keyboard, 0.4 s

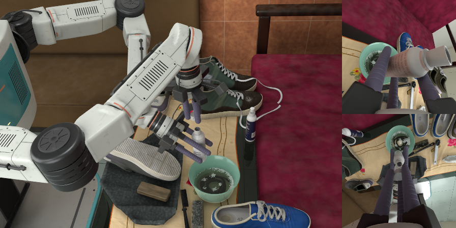R 11 770 842, 8 100 3, 41 -1 -91, 22. L 37 911 832, 81 49 -32, 15 -70 -69, 53. Camera 1090, -5 67 74, 100 7 0

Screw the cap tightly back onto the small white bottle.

R> d1 f25 k2 e1 j5 x9 L> a7 r1 s7 k4 q3 j2 x8
